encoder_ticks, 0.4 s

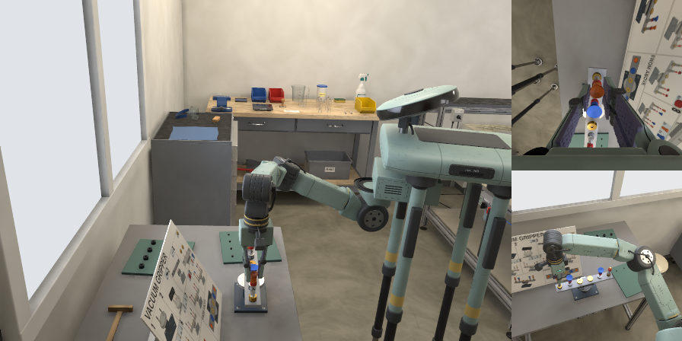R joints -16 115 -83 73 -68 103 -16, 538 474 189, 0 0 -100, 94 34 0, 21. Torso joints 617. Base. Camera 345 1441 860, 19 -91 -36, -98 -22 4
1862,3354,1104,2881,1278,3221,1864,21,617,0,0,2048

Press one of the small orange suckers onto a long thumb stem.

1860,3356,1104,2877,1278,3223,1862,33,618,0,0,2048
